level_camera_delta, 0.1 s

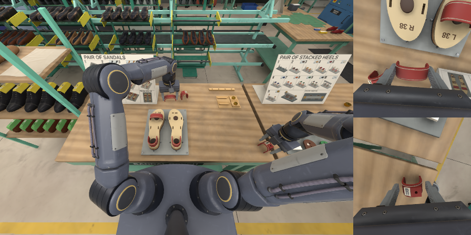R 462 577 215, -1 100 0, 36 0 -93, 62. L -41 547 514, 0 100 1, -99 0 -10, 72. Base. Head 0 56. Camera 626, 0 83 56, 100 0 0

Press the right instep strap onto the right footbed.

R500515500500500500500 L513495451500505500490 B500500500
